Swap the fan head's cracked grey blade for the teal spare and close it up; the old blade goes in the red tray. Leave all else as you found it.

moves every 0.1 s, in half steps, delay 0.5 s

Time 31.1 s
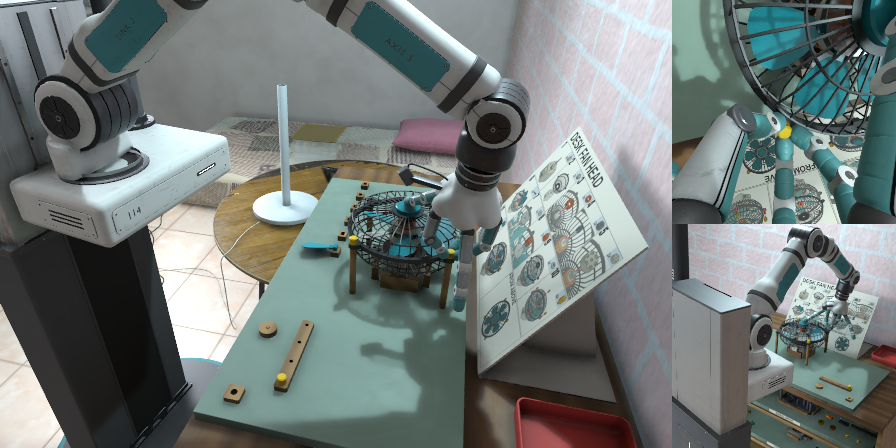C531 R548608406494597522598501522008t500489645i613463629m507510645r493510645l389463630e464498416

R497488497500526497500
R499488499500502500500
R500488497500478500500
R500490497500466500500
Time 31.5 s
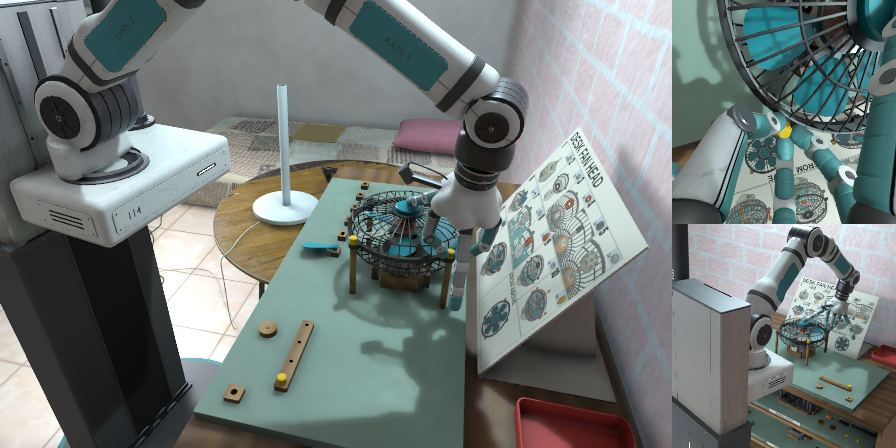C531 R547607406496597522599502511008t500489645i611464631m507510646r493510645l389463630e463497416

R500492497500462500500
R500492497500462500500
R499492499500464500500
R499492499499470499500
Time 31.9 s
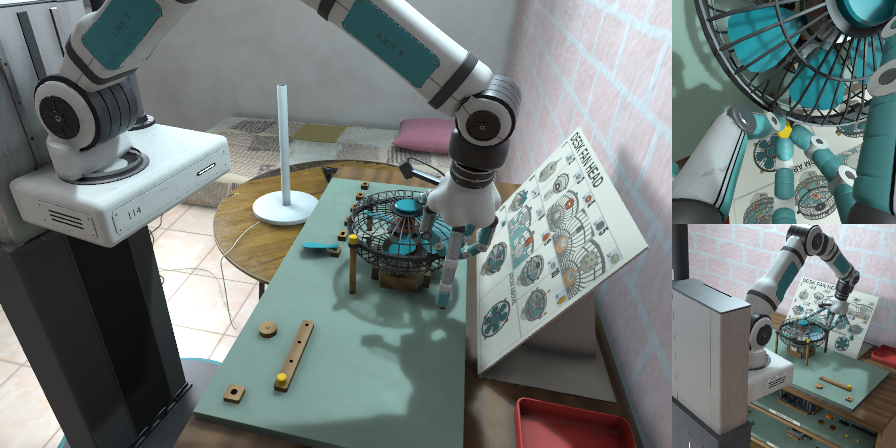C531 R547607406497597522600501508008t500489645i611464631m507510645r493510645l389463630e463496416

R499492499499482499500
R497492497500504500500
R497492497501526499500
R497492497501536499500
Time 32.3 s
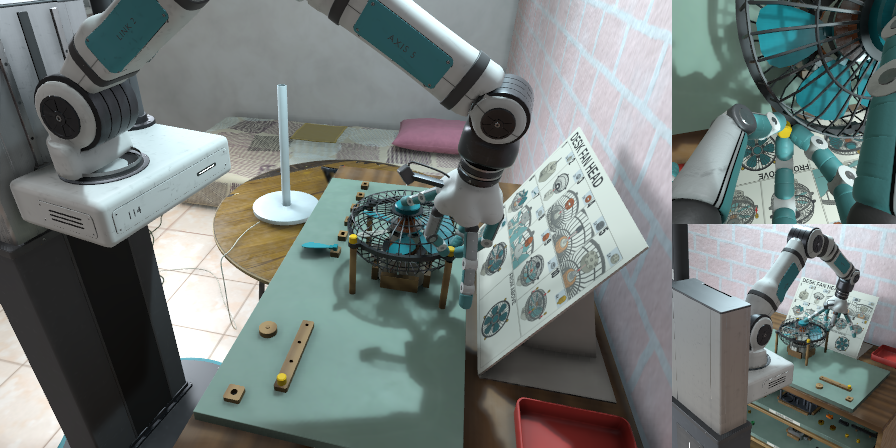C531 R548606406491597521593502535008t500489645i611464631m507510645r493510645l389463630e465499416

R497492497500536500500
R497492497500536500500
R496492498500536500500
R497492497500530500500
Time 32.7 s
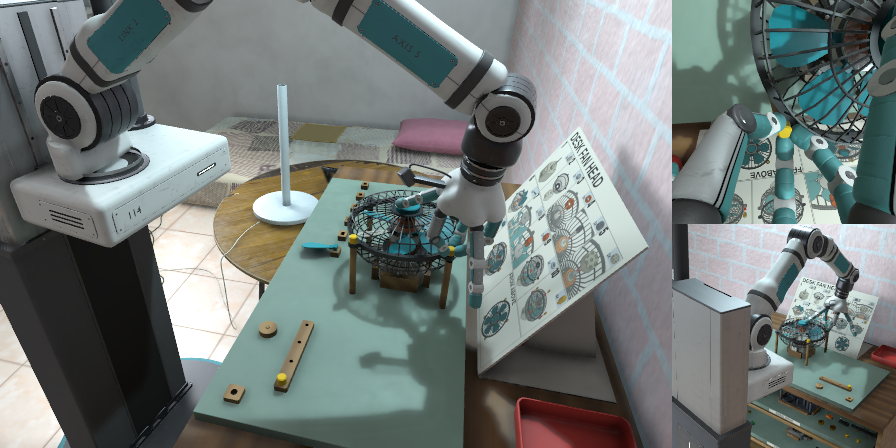C531 R548606406491597521594501534008t500489645i611464631m508510646r494510645l389463630e465499416

R497492497499518499500
R497492497499496499500
R499492499500478500500
R499492499500470500500
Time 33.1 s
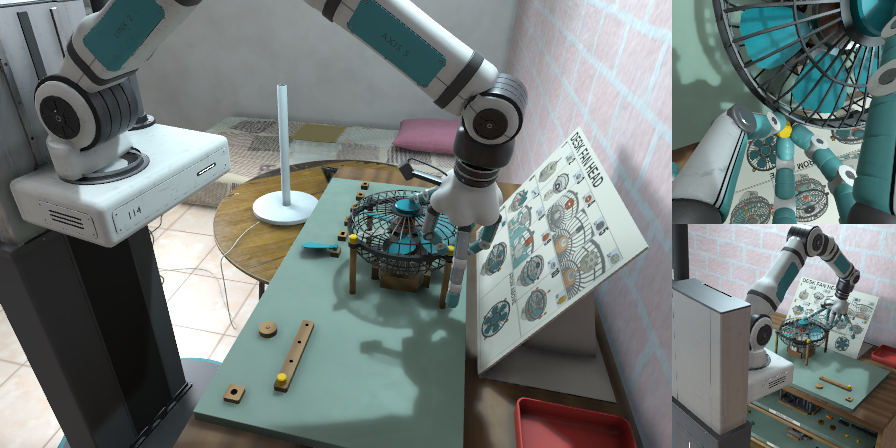C531 R547606406497597522600501507008t500489645i611464631m508510646r494510645l389463630e463496416

R499492499501470499500
R499492499501482499500
R497492497500494500500
hold
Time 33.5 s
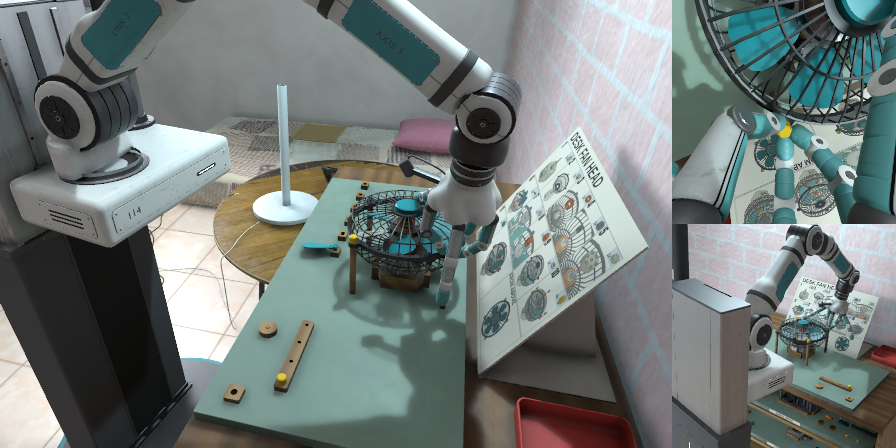C531 R548606406497597522600501507008t500489645i611464631m507510646r494510645l389463630e463496416

hold
R499492499500486500500
R499492499500472500500
R499492499500468500500
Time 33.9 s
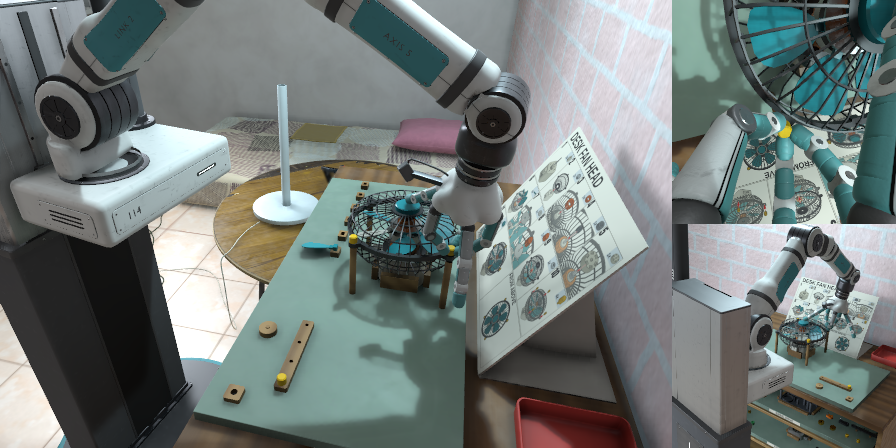C531 R548606406494597522598501521008t500489645i611464631m507510646r494510645l389463630e464497416

R497500500500474500500
R497502500500498500500
R496498498500524500500
R494496500500534500500
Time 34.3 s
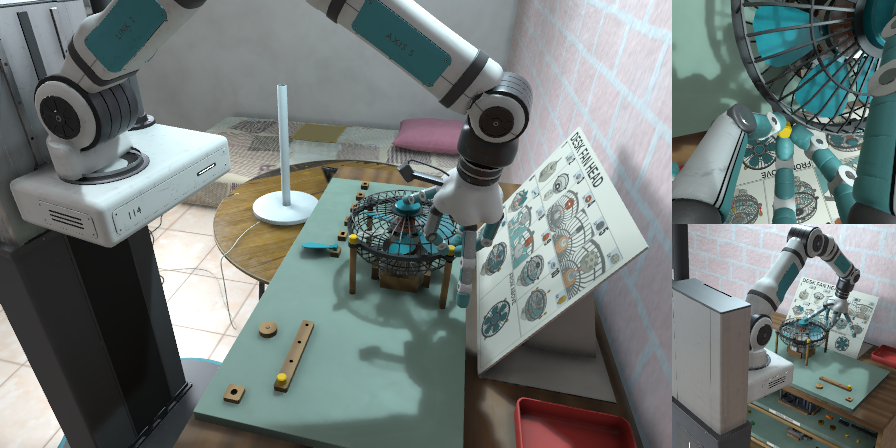C531 R548605405492597521595501532008t500489645i611464631m508510645r494510645l389463630e464498416

R494498500500536500500
R496500498500536500500
R496498498500536500500
R497496500501528499500
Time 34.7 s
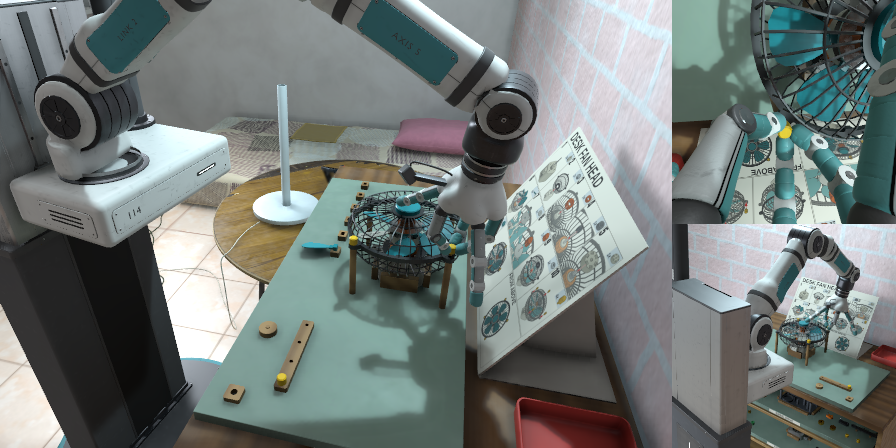C531 R548605405491597521594501534008t500489645i611464631m508510645r494510645l389463630e465498416

R497498500501518499500
R499498499499498499500
R499498499500478500500
R497498500500468500500
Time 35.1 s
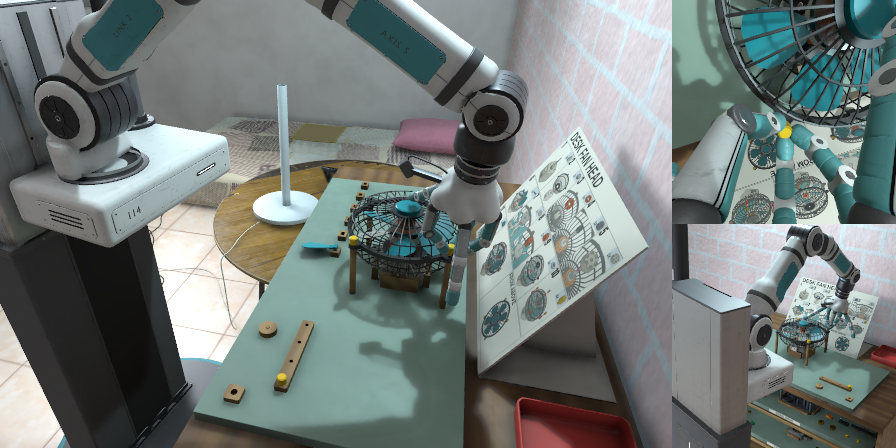C531 R548605405497597522600502507008t500489645i611464631m508510645r494510645l389463630e462496416

R499498499500470500500
R497498500500482500500
hold
hold
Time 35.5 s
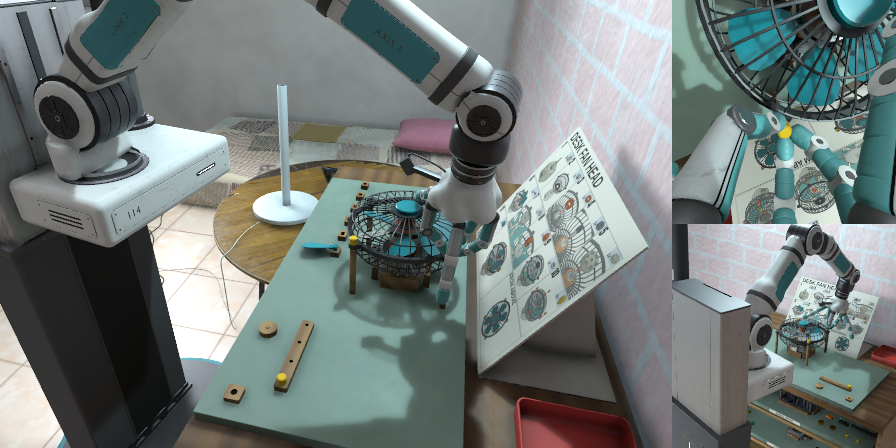C531 R548605406497597523600501507008t500489645i611464631m508510645r494510645l389463630e462496416

hold
hold
hold
hold
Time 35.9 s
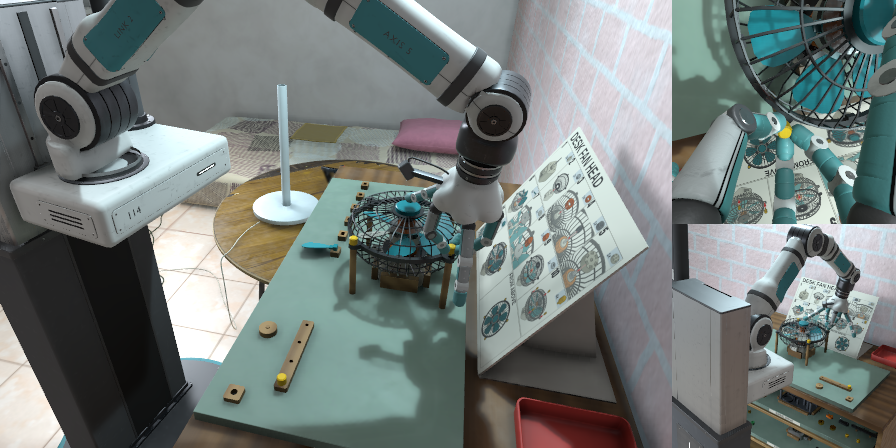C531 R548605406494597522598501521008t500489645i611464631m508510645r494510645l389463630e464497416

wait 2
R497472500
R493448498
R472442490500498500500
R447454483500494500500
R425490476500494500500
R409528471500494500500
R405546470500492500500
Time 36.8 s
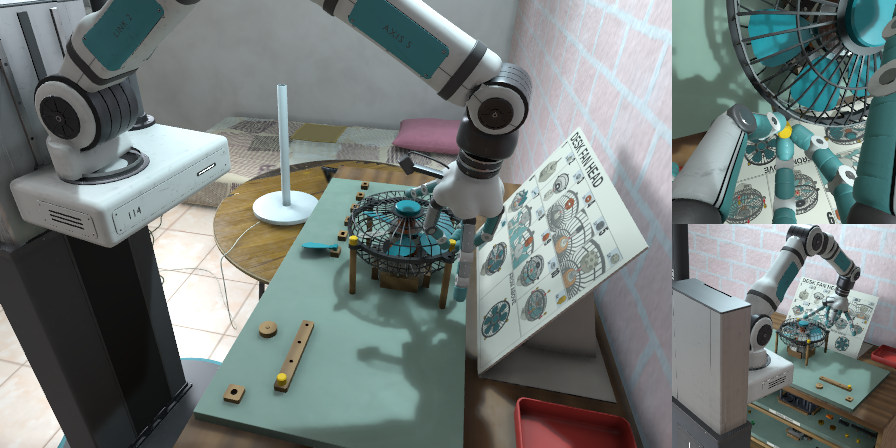C531 R547600406494597522598501521008t500489645i611464631m508510645r494510645l389463630e462495417

R404548471500492500500
R402546470500492500500
R402544470499492501500
R404546471499492501500
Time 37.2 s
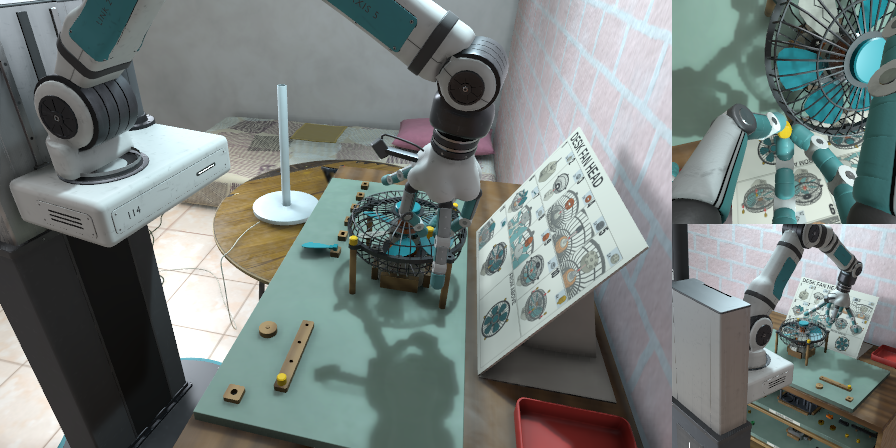C531 R532598401494597521597501525008t500489645i611464631m508510645r494510645l389463630e452487416

R407548471500492500500
R411552473501492501500
R422556476500494503500
R451554485499496501500
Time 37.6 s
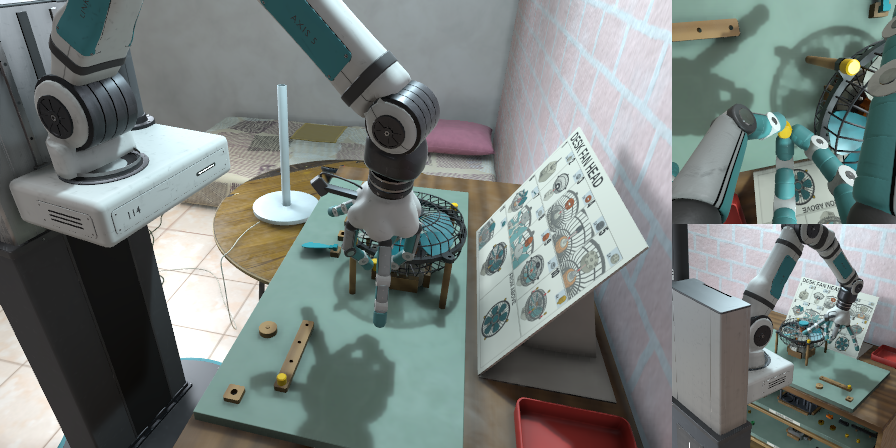C531 R511609394492597521595501531008t500489645i611464631m508510645r494510645l389463630e444482414

R479546495
R494526500
R497506500
hold
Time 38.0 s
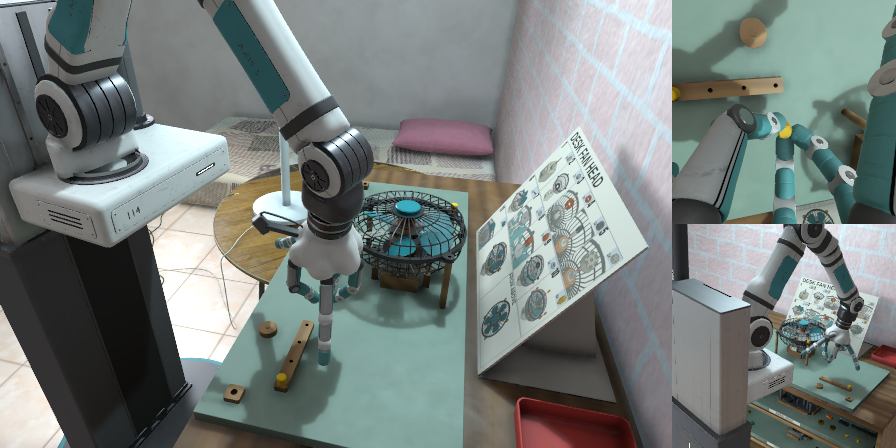C531 R492621388491597521593501537008t500489645i611464631m508510645r494510645l389463630e441482409

hold
R500504508499500499500
R499510517497500497500
R496512520
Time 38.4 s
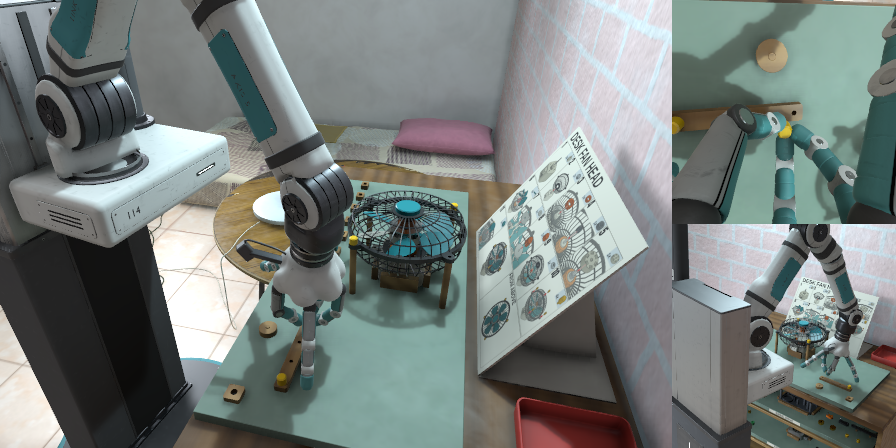C531 R489627388490597520593501537008t500489645i611464631m508510645r494510645l389463630e444484407

R496510517500500497500
R498508510500500497500
R497506503
R497504500
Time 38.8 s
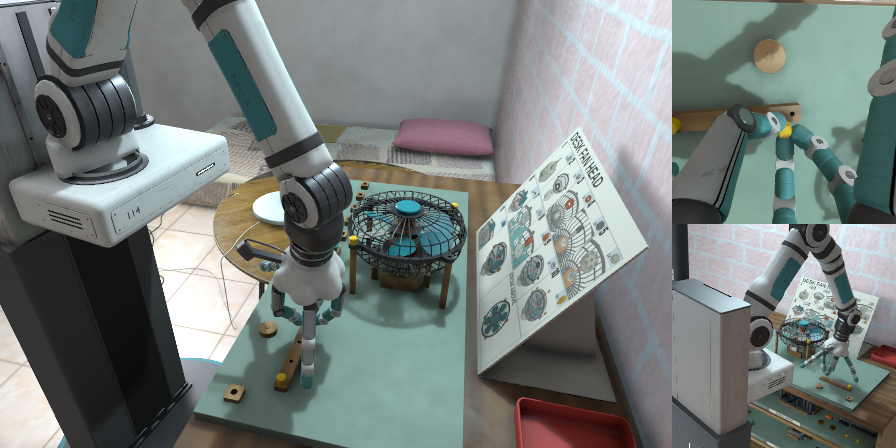C531 R489628389491598519593501537008t500489645i611464631m508510645r494510645l389463630e444484408

R499504499
R499504499
R497504500
hold
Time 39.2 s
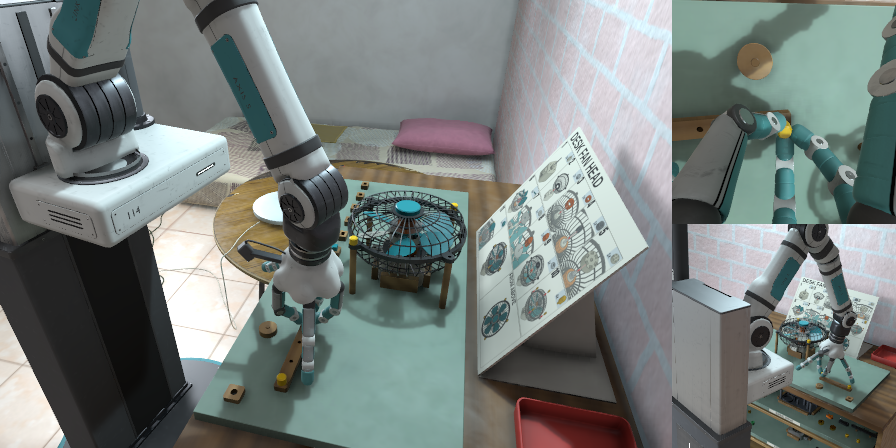C531 R489631392492598519593500537008t500489645i611464631m508510645r494510645l389463630e445485408

hold
hold
Rt500516490i500500501m491487491r509488491
Rt500501500i501500500m500499500r500499500
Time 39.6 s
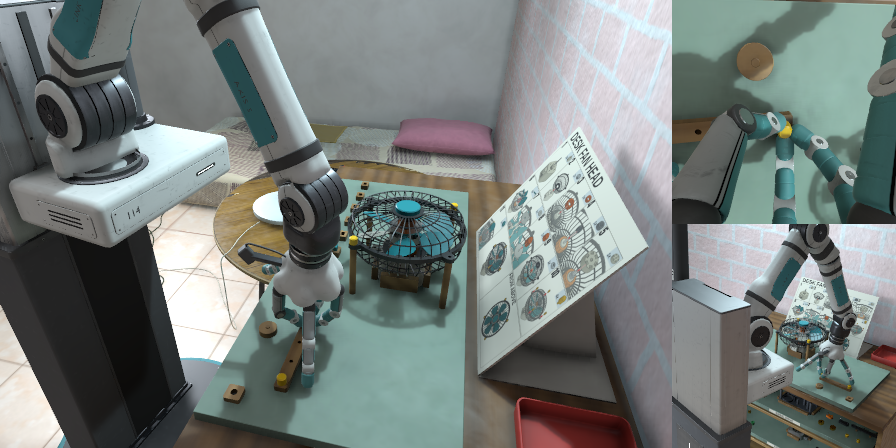C531 R489632392493598519593500537008t500489645i611464631m508510645r494510645l389463630e445485408

Rt500499500m500501500r500501500
hold
Rt500500498m500501499r499501499
Rt500500499
Rt500496499m503504499r497504499
Rt500492501m505506500r495506501l499500500
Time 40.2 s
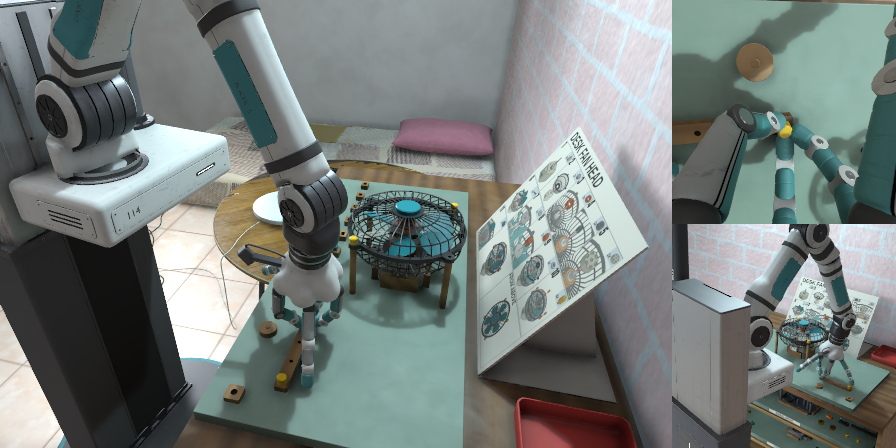C531 R489632392493598519593500537010t500487646i611464631m509511646r493511645l389463630e445485408

Ri502499498m504506501
Rm502503501
hold
Rr499500501
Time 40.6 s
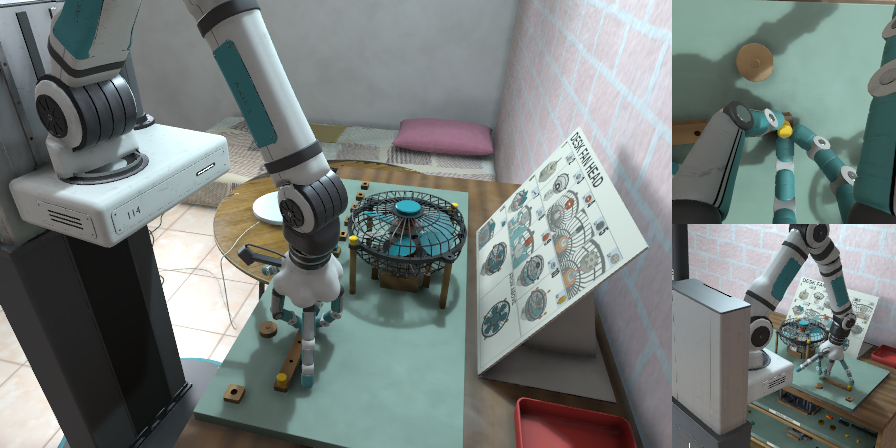C531 R489632392493598519593500537013t500486645i611464631m509512646r492512645l389463630e445485408

hold
hold
R500472500t500502500m498498500r501498500
R500440500t500504498m498497498r503496498
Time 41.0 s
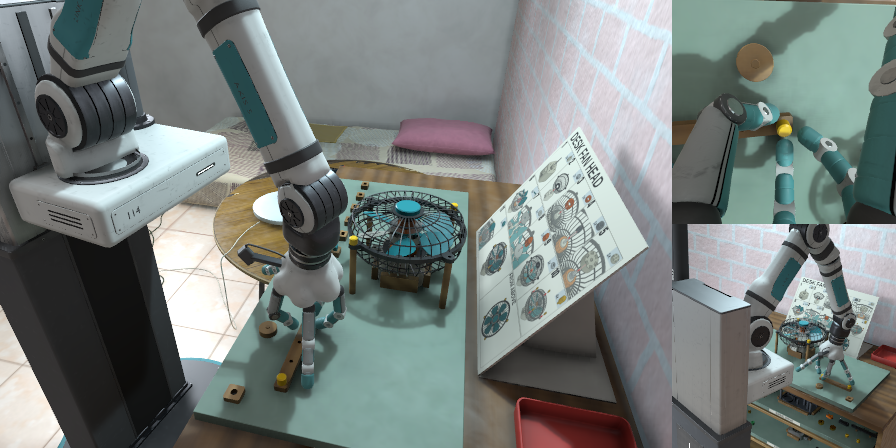C531 R489632392493598519593500537028t500478646i612463630m513518646r487518647l388463629e445485408

R499410501t500518490i498501502m490487492r510486491l502501502
R504394504499504501500t500501501i500500499m499499501r501499500l500500499
R520394517496510501500t500505498i499500500m497495498r504495498l501500500
R538404530493518504500t500514491i498501502m491488491r509488491l504501503
R558424547490528504500t500495503i502499498m503504502r497504503l498499499
R575446559487534504500i503499497
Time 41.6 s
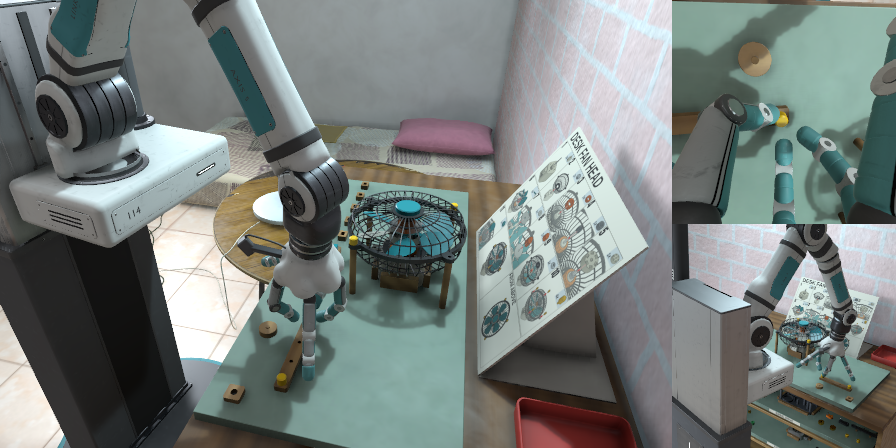C531 R489623392493598519593500537022t500481645i612463630m511515645r489515646l388463630e438480412

R583462568486538505500i504499496
R584470569484542503500
R584474569484542501500
R584474569486542499500
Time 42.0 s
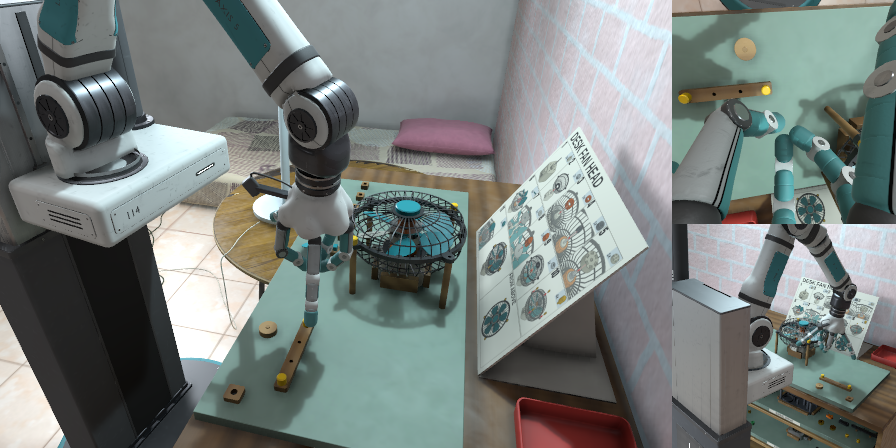C531 R496601397493599515596503527000t500494639i608465634m506506641r494506641l390464631e429474421

R584472569486542499500
R584472569486542496500
R584474569486542496500
R583476568486542496500
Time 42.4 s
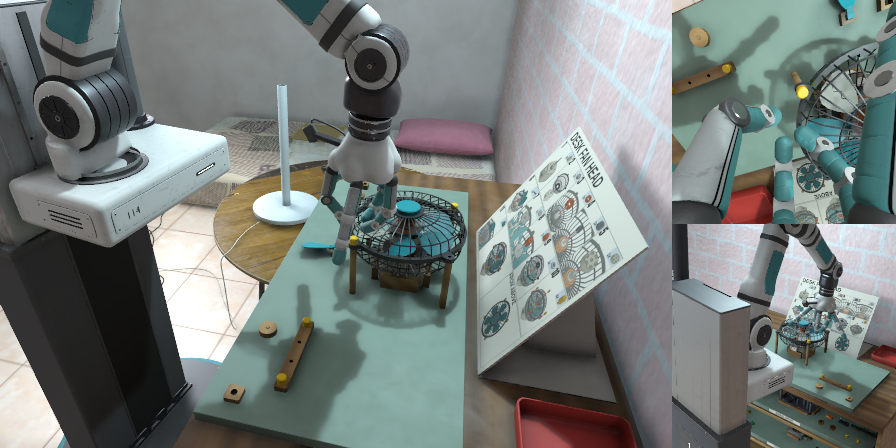C531 R514593412493600505600507497021t500482646i609465633m511515646r489515647l387463629e436476427

R584486567485542495500
R580504565485538498500
R563544551487530504500
R541576533491520508500
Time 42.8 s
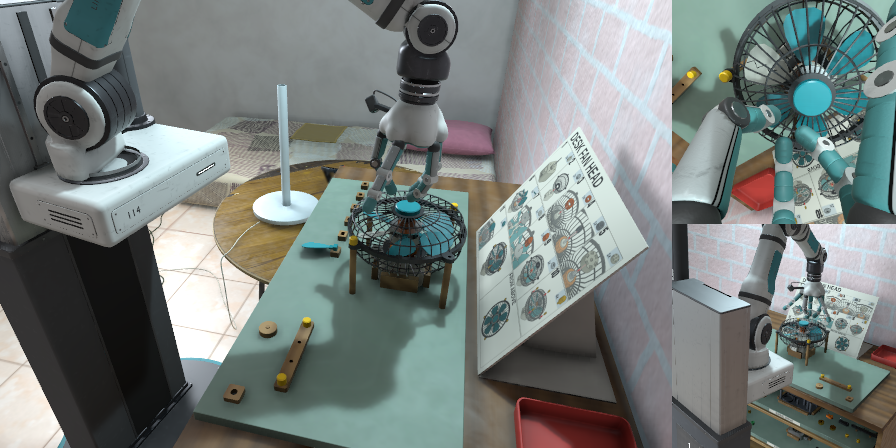C531 R534587427494600496594504465022t500481647i609465633m511515646r489515647l387463629e448482433

R521574514497510508500
R504554502500502506500
R496526498501500501500
R496506498
